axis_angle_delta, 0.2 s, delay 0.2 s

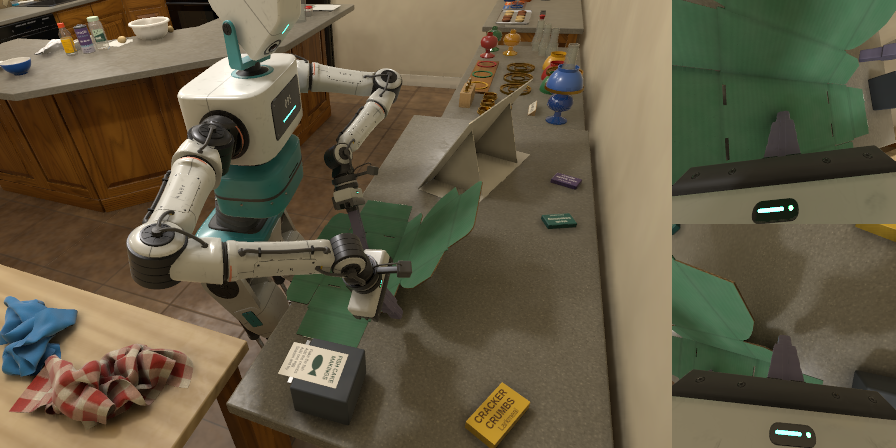R 448 -335 57, 30 36 -89, -11 -91 -40, 0. L 338 -90 18, 33 -51 -79, -7 -85 52, 0. Base. Camera 514 -996 781, -21 78 -59, 97 21 -7

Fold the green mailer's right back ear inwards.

right position: -3.0 2.8 -1.3; rotation: 0.00 0.00 -1.00 0.5
left position: 0.1 0.4 -1.4; rotation: 0.87 0.37 0.32 1.7; gripper: 0.0
base: 0.0 0.0 0.0
